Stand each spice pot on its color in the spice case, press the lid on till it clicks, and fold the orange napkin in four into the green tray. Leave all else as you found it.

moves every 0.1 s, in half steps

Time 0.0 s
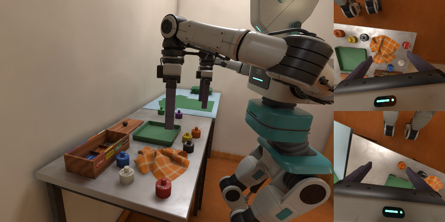C518 R551559473500600500494500400128e567501546 L508548383500600500494500400128e565498337

hold
B505500498
B518500493
B533500487
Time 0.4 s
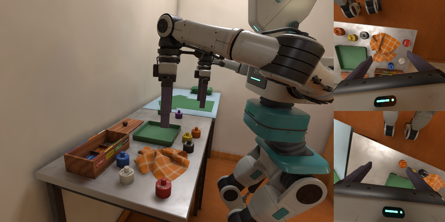C518 R547558475500600500493500400128e564501547 L502547385499600500493500400128e561498338

B545499483
B550499481
B547499482
B538500485
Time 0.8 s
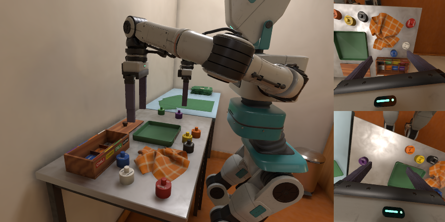C518 R527559482500600500487500401128e550501553 L477548395500600500487500401128e534498345

B524500491
hold
hold
R497498509500508500494 L518504509500494500495 B500500500
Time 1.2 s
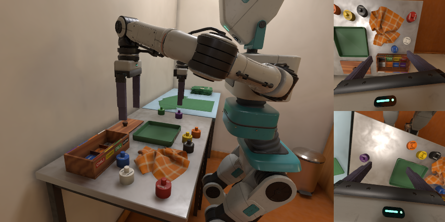C518 R524558483500600500485500401128e545501555 L474547397500600500487500401128e526498347

R487500520500516500482 L528514522500488500484
R477502532500524500500 L542522536500482500500
R476500538500530500469 L559524543500476500472
R474498543500534500500 L566526548500472500500
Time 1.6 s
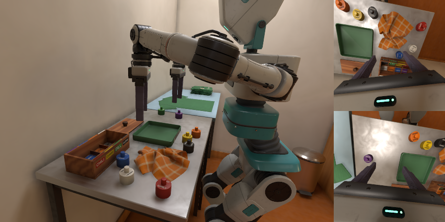C518 R519558491500600500466500406097e548502558 L484552406499600499502499400100e527499345

R471502545500534500486 L565530551500472500488
R471502545502534500500 L565530551502472498500
R470500543502534500487 L567530550502472498489
R470498543500534502500 L567530550502472500500e491496518
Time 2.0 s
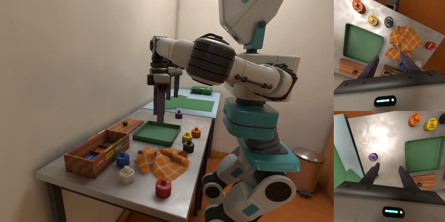C518 R512559501501600500442500418071e551503563 L499559417499600499524500403078e526500347

R471500545500534502488 L565528552500472500489
R471500545500534500500 L565528551500472498500
R470500543502536500487 L567530550502472498488
R470500543502536500500 L567530550502472500500
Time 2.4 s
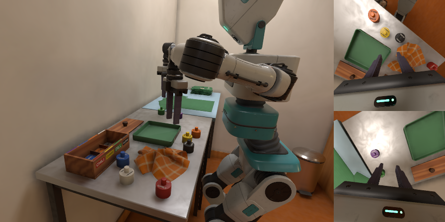C518 R506559510501600500422501437046e554503565 L513566428499600499544500410055e522499353

R472500543500534502489 L564530549502472500490
R474500543500532502500e511492508 L562538547502474498500
R475500536500528500500e507494505 L555544542502476498500
R483500523500518500500 L535544527500484500500
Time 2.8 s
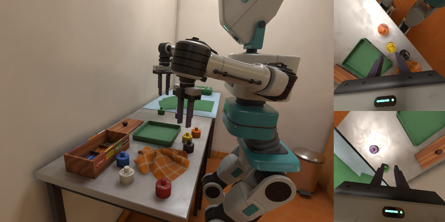C518 R500559519501600500410501457035e556503567 L526575438500600500560500420045e517500363

R493500509502508500500 L516540512
R498500502 L507524503502498500500
R498500500500500502500
R500500500
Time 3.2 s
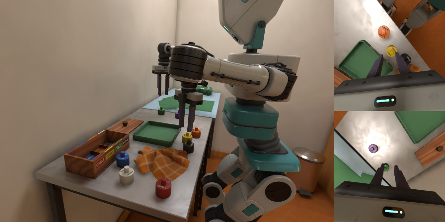C518 R500559520500600500409500458035e556503567 L527579439499600500562500421045e516503365

hold
hold
hold
hold
L510500496
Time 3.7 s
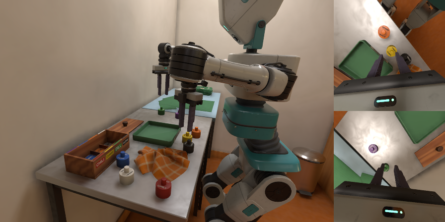C518 R500559520500600500409500458035e556503567 L527579439499600500562500421045e516503365

L519500493
L515500496
hold
hold
hold
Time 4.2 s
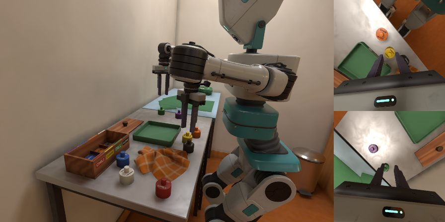C518 R500559520500600500409500458035e556503567 L530579438499600500562500421045e516503364

hold
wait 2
L500514498
L502526498e498508502
L502530500e498506502
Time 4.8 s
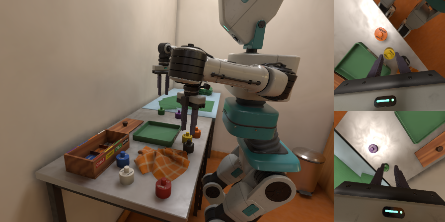C518 R500559520500600500409500458035e556503567 L530583437500600500562500421045e516504364

L500526502e497512507
L500514500e498510500
hold
hold
L500500500500500500460
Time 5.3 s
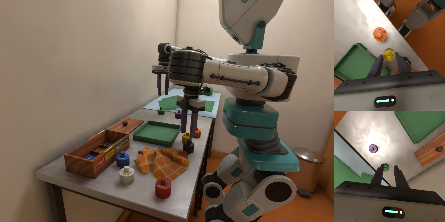C518 R500559520500600500409500458035e556503567 L530585438499600500562500421045e516505365

L500500500500500500460
L500500500500500500460
L500500500500500500463
hold
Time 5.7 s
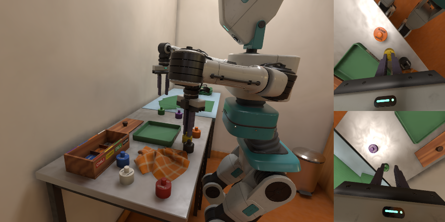C518 R500559520500600500409500458035e556503567 L530585437499600500562500421015e516505365

hold
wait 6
L500480500
L498454500
L496428499
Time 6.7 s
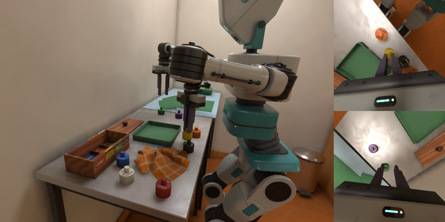C518 R500559520500600500409500458035e556503567 L530578437499600500562501421015e516503364

L489416494500498498500
L462430480500492498500
L436454466500488500500
L418478454498484500500e521496456
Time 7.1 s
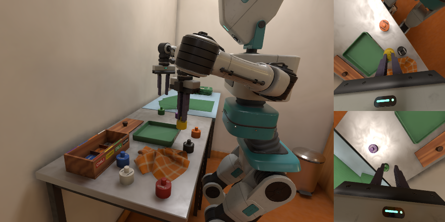C518 R500559520500600500409500458035e556503567 L520565432500600501567500426015e520497358

L411494451498482500500
L409500452500482502500
L409502450500482502500
L409502450498482502500
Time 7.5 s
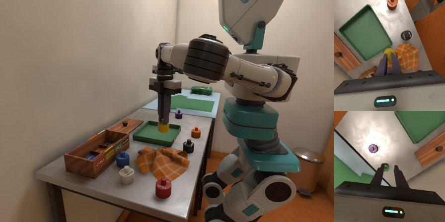C518 R500558520500600500409500458035e556503567 L500565421501600500577500436015e524500350

L409500452498482502500
L409500452498482502500
L409502450498482502500e498500502
L409502450500482502500
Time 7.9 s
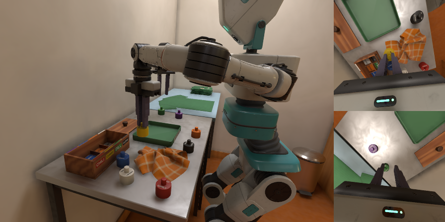C518 R500558520500600500409500458035e556503567 L480565410500600500585500447015e524501349

L409498452500482502500
L409500452498482502500
L410500454498482502500
L412500453498482502500
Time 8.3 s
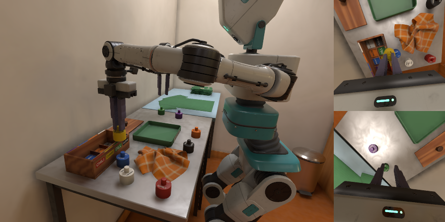C518 R500559520500600500409500458035e556503567 L460565399501600500592499460015e521502354

L416502457498484502500
L434500466498488502500
L454500477498490502500
L476500490
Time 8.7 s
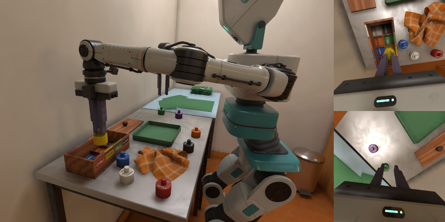C518 R500559520500600500409500458035e556503567 L447565391501600500595499468015e516504363

L492500499
hold
hold
hold
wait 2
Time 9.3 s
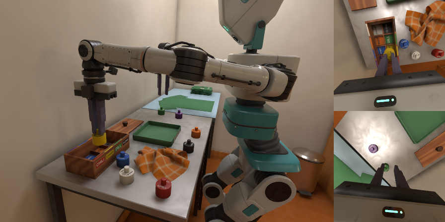C518 R500559520500600500409500458035e556503567 L447565392500600499595500468015e516504364

L508512499
L514528498
L510544496
L504556497502500500500
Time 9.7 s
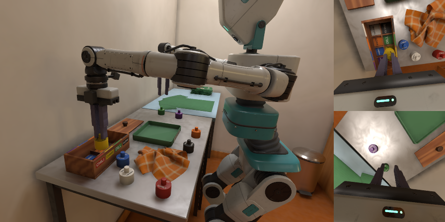C518 R500559520500600500409500458035e556503567 L448571391500600499595500468015e517506361

L500554500
L500544500
L500534500
L500528500
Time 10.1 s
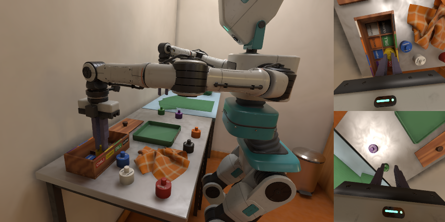C518 R500559520500600500409500458035e556503567 L449581391500600500595500468015e517511360

L500514500
hold
hold
L500500500500500500510
L500500500500500500505
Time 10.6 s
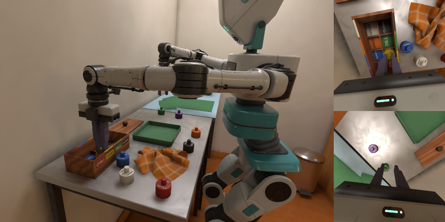C518 R500559520500600500409500458035e556503567 L449583391500600500595500468015e517512360

hold
hold
L500496500
L500480500
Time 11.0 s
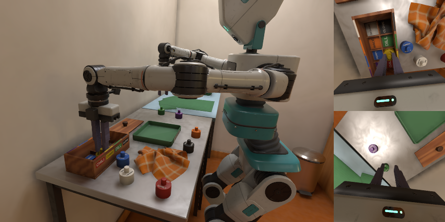C518 R500559520500600500409500458035e556503567 L449583391500600500595500468020e517512359

L504460501
L521446507
L543444515500500500505e516464471
L567464524
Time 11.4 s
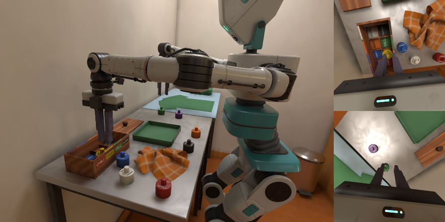C518 R500559520500600500409500458035e556503567 L453572393499600500595501468020e519506356

L588488531500500498508
L596500531
L596502533500500498504
L596502533
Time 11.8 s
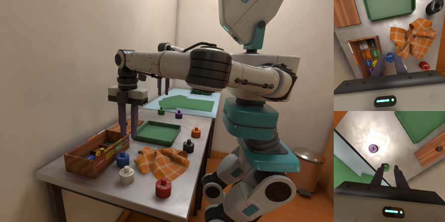C518 R500559520500600500409500458035e556503567 L473571400499600499595501468032e526504345

L598502533502500498503
L598502533
L596502533500498498503e512494486
L596502533e507488495
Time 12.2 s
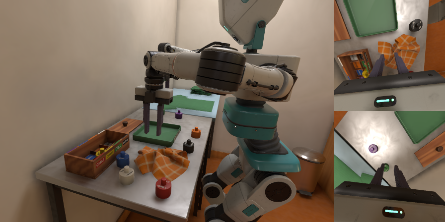C518 R500558520500600500409500458035e556503567 L495571407499600499595501468038e530503340

L597502535500500498503e504490497
L597502535e498494502
L596502533502500498503e495492509
L590512532
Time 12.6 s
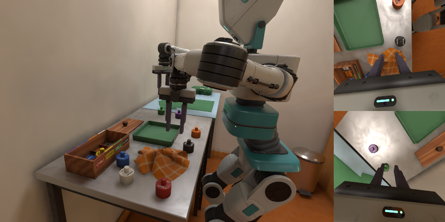C518 R500559520500600500409500458035e556503567 L516571414498600499595501469044e530501341

L580522530
L552530520
L524534508
L509524503
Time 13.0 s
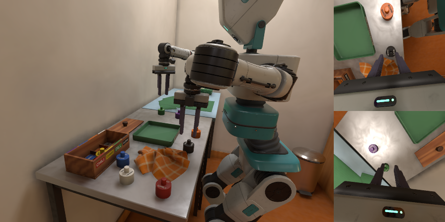C518 R500559520500600500409500458035e556503567 L528577419499600500595501469044e527503344

hold
hold
hold
hold
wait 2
